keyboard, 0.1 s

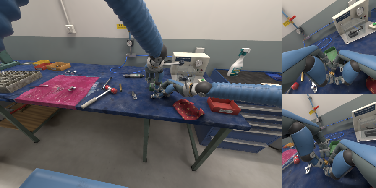R 113 453 615, -79 61 5, 7 0 100, 8, tips 26 51 198, 29 97 200, 11 72 101, -18 68 90. L 101 397 616, 2 100 -1, 5 -1 -100, 30, tips 26 -47 198, 42 -103 200, 11 -103 200, -18 -64 107. Camera 491, 0 59 81, 100 0 0

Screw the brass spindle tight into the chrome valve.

R> x8 L> a1 q10
